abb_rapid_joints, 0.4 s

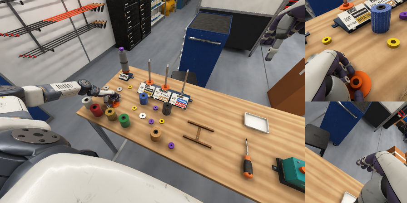R joints 99 32 -66 91 -113 98 -127, 610 -135 455, 0 0 -100, 100 0 0, 96, tips 15 -12 123, 21 106 124, 4 106 125, -13 107 122, -28 104 102. L joints 32 74 -65 71 144 -41 -55, 465 471 0, -13 -40 -91, -95 31 0, 21, tips 16 -21 106, 17 -72 107, 7 -43 74, -10 -40 66, -22 -39 60. Torso joints 819. Base. Head 25 51. Camera 119 32 645, 57 27 -78, 43 -90 0
T_ROB_R: MoveAbsJ [99.4,32.2,-66.3,91.3,-113.1,98.0,-127.4], vmax, fine, tool0;
T_ROB_R: g_MoveTo 96.0;
T_ROB_R: Set_thumb [14.9,-12.0,123.1];
T_ROB_R: Set_index [21.1,105.6,124.2];
T_ROB_R: Set_middle [3.9,106.3,125.3];
T_ROB_R: Set_ring [-12.6,106.7,121.6];
T_ROB_R: Set_little [-28.2,104.4,102.2];
T_ROB_L: MoveAbsJ [32.2,74.4,-65.4,70.8,143.6,-41.3,-55.1], vmax, fine, tool0;
T_ROB_L: g_MoveTo 21.2;
T_ROB_L: Set_thumb [16.5,-21.5,105.8];
T_ROB_L: Set_index [16.7,-71.8,107.4];
T_ROB_L: Set_middle [6.5,-43.5,73.7];
T_ROB_L: Set_ring [-9.8,-40.1,66.0];
T_ROB_L: Set_little [-21.6,-38.8,59.8];
Set_torso [819.3];
Set_base [0.0,0.0,0.0];
Set_head [25.3,50.9];

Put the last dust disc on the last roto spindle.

T_ROB_R: MoveAbsJ [99.4,32.2,-66.3,91.3,-113.2,98.0,-127.4], vmax, fine, tool0;
T_ROB_L: MoveAbsJ [32.1,74.2,-65.5,70.7,143.5,-41.3,-55.2], vmax, fine, tool0;
T_ROB_L: g_MoveTo 13.9;
T_ROB_L: Set_thumb [17.5,-26.5,105.8];
T_ROB_L: Set_index [17.7,-66.8,107.5];
T_ROB_L: Set_middle [6.6,-43.8,73.3];
T_ROB_L: Set_ring [-9.9,-40.1,65.8];
T_ROB_L: Set_little [-21.4,-38.7,59.8];
